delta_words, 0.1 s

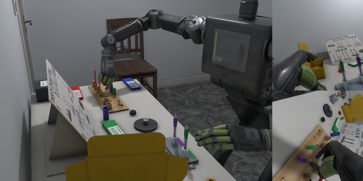R -159 535 1297, -35 93 11, 36 24 -90, 10, tips 15 29 124, 16 65 126, 6 43 74, -10 40 66, -21 39 60. L 219 478 698, -72 61 32, 69 66 30, 96, tips 15 12 123, 21 -106 124, 4 -106 125, -13 -107 122, -28 -104 102. Base. Camera 600, 0 40 92, 100 1 0

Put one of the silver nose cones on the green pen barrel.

R left 1 down 6 near 1 open 1t500501500i500500500m500500500r500500499l500500500 L right 0 B500500500
